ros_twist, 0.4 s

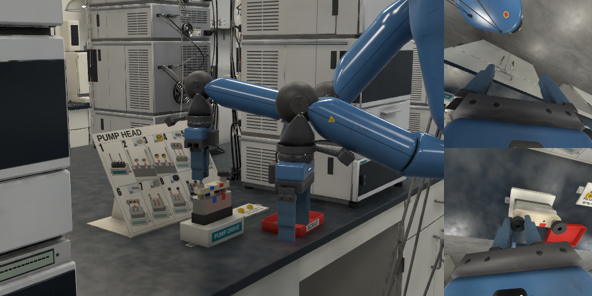R 597 -52 181, 0 0 -100, 4 -100 0, 29. L 264 287 182, 0 0 -100, 0 100 0, 94. Base. Camera 16 1274 506, 36 -92 -18, -93 -37 0

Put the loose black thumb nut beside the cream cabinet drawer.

right_twist: {linear: {x: -0.001, y: 0.002, z: 0.007}, angular: {x: 0.00, y: 0.00, z: -0.01}}
right_gripper: {position: 0.000}
left_twist: {linear: {x: 0.000, y: 0.000, z: 0.000}, angular: {x: 0.00, y: 0.00, z: 0.00}}
left_gripper: {position: 0.094}
cmd_vel: {linear: {x: 0.000, y: 0.000}, angular: {z: 0.000}}
